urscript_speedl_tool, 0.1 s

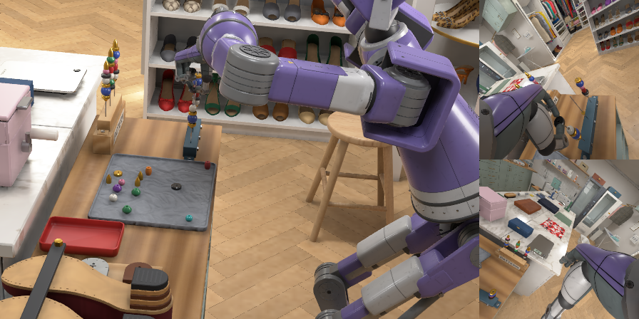R -40 459 1971, 0 100 0, -100 0 7, 96, tips 15 -12 123, 21 106 124, 4 106 125, -13 107 122. L -46 717 1722, -2 100 3, 68 3 -73, 8, tips 18 -30 107, 18 -62 108, 7 -45 64, -10 -42 57. Base. Camera 879, 4 46 89, 100 -9 0

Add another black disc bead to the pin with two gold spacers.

speedl(in_tool([0.000, 0.000, 0.000, 0.00, 0.00, 0.00]), a=5) # right
rq_move(0) # right
set_thumb([0.000, 0.000, 0.000]) # right
set_index([0.000, 0.000, 0.000]) # right
set_middle([0.000, 0.000, 0.000]) # right
set_ring([0.000, 0.000, 0.000]) # right
speedl(in_tool([0.004, 0.000, 0.013, 0.00, 0.00, 0.00]), a=5) # left
rq_move(255) # left
set_thumb([0.000, 0.000, 0.000]) # left
set_index([0.000, 0.000, 0.000]) # left
set_middle([0.000, 0.000, 0.000]) # left
set_ring([0.000, 0.000, 0.000]) # left
set_base([0.000, 0.000, 0.00])
